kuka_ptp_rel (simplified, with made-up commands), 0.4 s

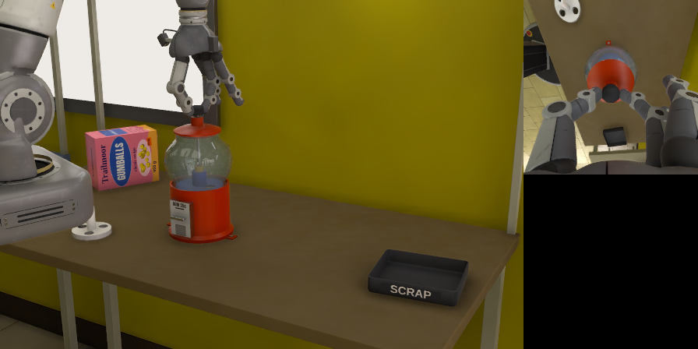R joints -6 19 20 103 -27 69 -3, 534 200 295, 0 0 -100, 98 22 0, 26, tips 0 -26 175, 30 95 176, 0 23 178, -30 106 172. Torso joints 729. Camera -275 -1084 591, 58 76 -29, 79 -61 -1

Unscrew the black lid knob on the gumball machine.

PTP_REL {A1 5.66, A2 0.79, A3 6.81, A4 0.01, A5 -2.67, A6 0.34, A7 -42.90}
GRIP(11.1)
